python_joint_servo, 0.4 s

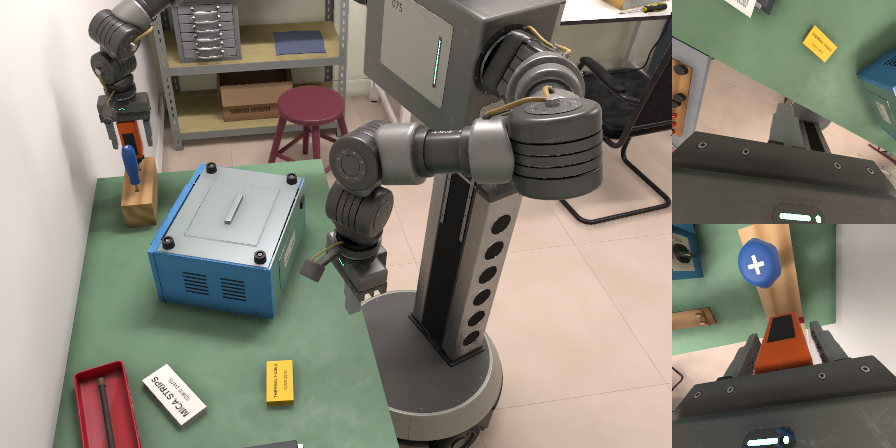R joints 95 35 -127 61 -62 19 50, 617 -431 156, 0 0 -100, 94 -33 0, 70. L joints 118 47 -126 116 -69 10 -28, 470 351 271, 0 0 -100, -5 -100 0, 0. Torso joints 835. Base. Camera 838 907 1040, -38 -64 -67, -87 50 2
right.servo_j([1.663, 0.606, -2.209, 1.073, -1.079, 0.338, 0.869])
right.gripper.move(0.070)
left.servo_j([2.051, 0.828, -2.191, 2.019, -1.203, 0.178, -0.497])
left.gripper.move(0.000)
torso.move(0.835)
base.move(0.000, 0.000, 0.000)

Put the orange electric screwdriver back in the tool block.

right.servo_j([1.774, 0.626, -2.193, 1.125, -1.180, 0.362, 0.861])
